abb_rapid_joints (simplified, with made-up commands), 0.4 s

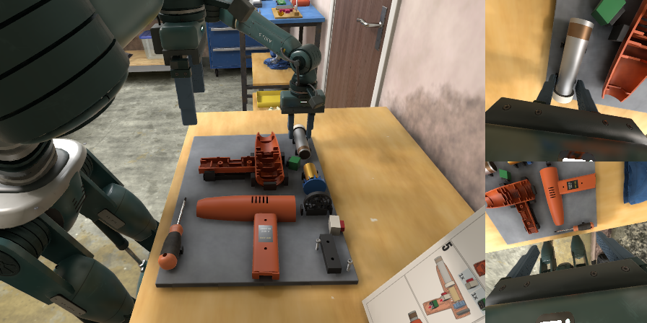R joints 106 37 -83 121 -70 98 -94, 337 -103 289, 0 0 -100, 0 -100 0, 110. L joints 89 27 -115 66 -80 67 -53, 567 200 43, 0 0 -100, -100 1 0, 39. Torso joints 401. Base. Camera 419 -579 497, -2 82 -57, 100 -1 -4
T_ROB_R: MoveAbsJ [106.1,36.5,-82.7,120.8,-70.1,97.6,-93.5], v10, fine, tool0;
T_ROB_R: g_MoveTo 110.0;
T_ROB_L: MoveAbsJ [89.5,26.7,-114.9,66.1,-79.6,67.0,-53.5], v10, fine, tool0;
T_ROB_L: g_MoveTo 38.5;
Set_torso [401.1];
Set_base [0.0,0.0,0.0];

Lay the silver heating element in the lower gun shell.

T_ROB_L: MoveAbsJ [89.6,26.8,-114.9,66.2,-79.7,67.1,-53.4], v10, fine, tool0;
T_ROB_L: g_MoveTo 25.5;
Set_base [-0.2,-0.1,0.0];
